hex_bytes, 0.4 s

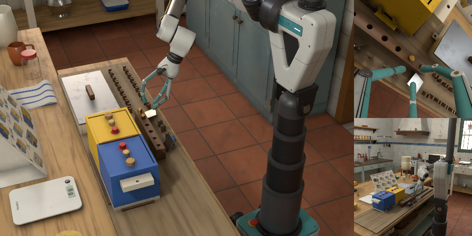R -118 1097 1669, -44 90 -5, -45 -17 88, 37, tips 0 -25 199, 22 12 199, -22 12 199. Base. Camera 1212, -1 57 82, 100 2 0

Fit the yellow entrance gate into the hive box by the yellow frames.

5B294093F7C78AD6F5C95800800800800800800800800800800800800
